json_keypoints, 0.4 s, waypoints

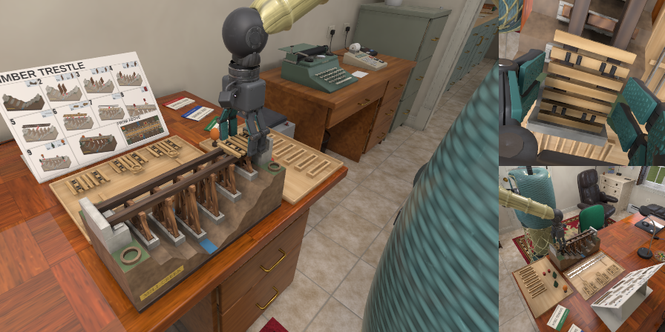R 579 -5 188, 0 0 -100, 98 18 0, 81. Base. Camera 111 330 525, 64 -50 -58, -59 -81 4
{"arm": {"points": [578.9, -4.5, 308.5, 528.7, -13.4, 188.6, 628.4, 4.4, 188.3]}, "base": [0.0, 0.0, 0.000]}

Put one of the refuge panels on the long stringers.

{"arm": {"points": [583.2, -3.3, 325.2, 533.0, -12.0, 205.3, 632.9, 5.0, 205.0]}, "base": [0.0, 0.0, 0.001]}
